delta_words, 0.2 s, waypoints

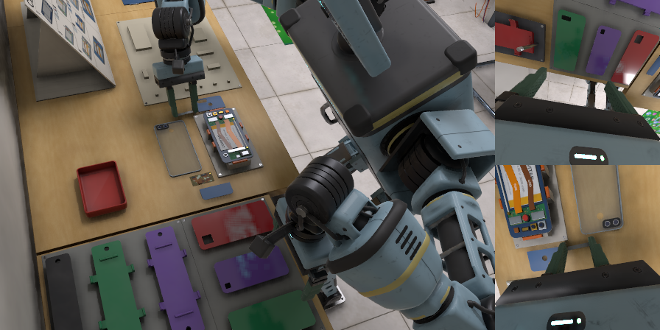R -74 849 824, 17 91 -38, -92 0 -39, 40. L 144 715 360, 0 100 0, -36 0 93, 110. Base. Camera 867, 7 79 61, 100 -9 0

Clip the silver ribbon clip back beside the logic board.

R right 3 up 12 near 1 close 5 B500500500
